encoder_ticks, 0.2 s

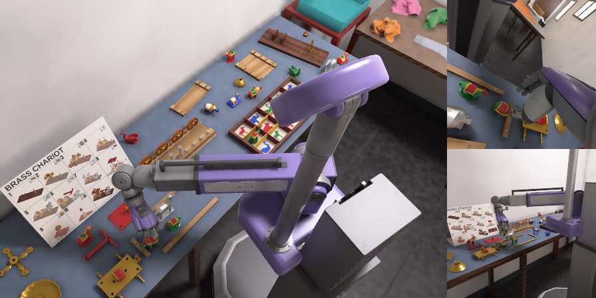R joints -57 85 106 32 -105 -125, 254 479 132, -1 5 -100, -100 -8 0, 31, tips 15 25 122, 24 71 123, 7 70 123, -8 31 78, -18 32 70. Torso joints 682. Base. Camera -303 625 1405, 45 -35 -82, -55 -83 5
1396,3018,106,2408,849,626,31,15,25,122,24,71,123,7,70,123,-8,31,78,-18,32,70,682,0,0,2048

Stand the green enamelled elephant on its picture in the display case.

1400,2992,105,2411,880,621,40,15,20,122,24,74,123,7,75,123,-9,31,77,-17,32,70,682,0,0,2048
